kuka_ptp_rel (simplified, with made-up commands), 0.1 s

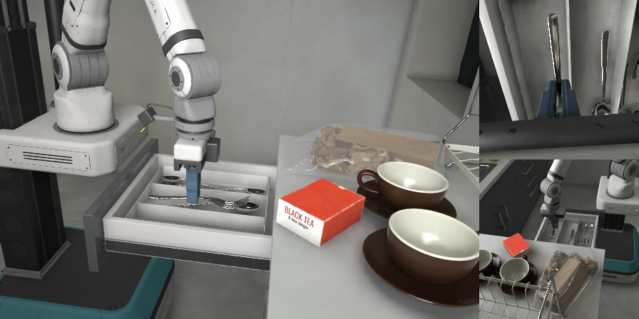R joints 41 28 114 0 38 -42, 421 -312 750, 0 0 -100, -1 100 0, 7. Torso joints 336. Camera 560 -951 1121, -8 91 -41, 99 12 6

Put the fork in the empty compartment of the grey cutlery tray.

PTP_REL {A1 0.52, A2 0.45, A3 -0.81, A4 0.02, A5 0.37, A6 -0.54}
GRIP(0.2)
